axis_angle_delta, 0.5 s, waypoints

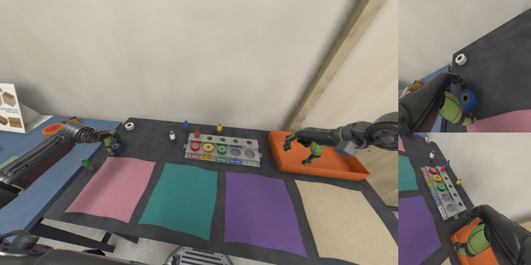R 441 -285 1018, 0 -1 -100, 84 55 0, 52, tips 15 13 125, 24 80 126, 6 81 126, -10 40 66, -21 39 59. L 476 502 880, -1 -1 -100, -96 -30 1, 66, tips 15 -6 125, 24 -87 125, 7 -88 125, -10 -40 66, -22 -39 59. Base. Head 9 43. Camera 103 13 1398, 72 11 -69, 15 -99 0

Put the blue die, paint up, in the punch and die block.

right thumb: 0.0 -0.1 0.0; index: 0.0 0.0 0.0; middle: 0.0 0.0 0.0; ring: 0.0 0.0 0.0; little: -0.1 0.0 0.0
left position: 0.0 0.0 0.0; gripper: 4.9; thumb: 0.0 -0.7 0.0; index: 0.0 1.0 0.0; middle: 0.0 1.0 0.0; ring: 0.0 0.0 0.0; little: 0.0 0.0 0.0
base: 0.0 0.0 0.0
